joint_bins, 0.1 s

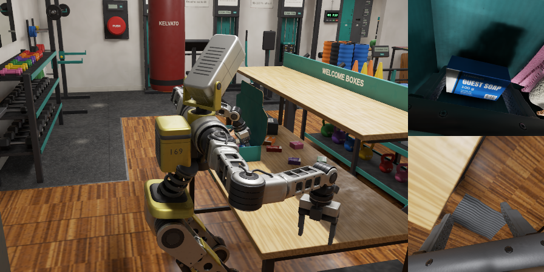R joints 83 97 -87 120 -92 86 -22, 305 -424 81, 0 0 -100, 71 -71 0, 80. L joints 72 93 -88 117 73 -57 29, 387 423 34, 34 0 -94, 0 100 0, 85. Torso joints 315. Base. Camera -280 -1322 750, 23 92 -33, 97 -24 2

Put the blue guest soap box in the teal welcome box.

128 128 128 128 128 128 128 187 127 127 127 126 128 130 128 190 128 128 128 128
